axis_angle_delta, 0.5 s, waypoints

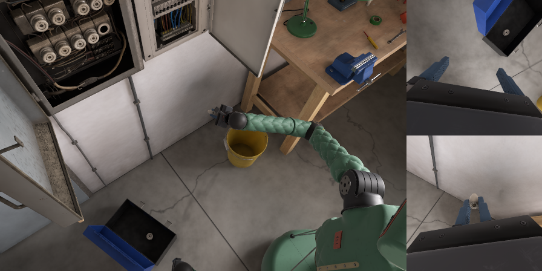R 697 -656 705, 59 -53 -61, -17 -82 55, 19. L 777 134 443, 26 0 -96, 0 -100 0, 110. Camera 672 235 2042, 4 -49 -87, -99 -14 4

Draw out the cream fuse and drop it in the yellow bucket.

right position: -6.2 -4.1 -10.1; rotation: 0.75 0.63 -0.18 14.3; gripper: 1.0
left position: 0.0 0.0 0.0
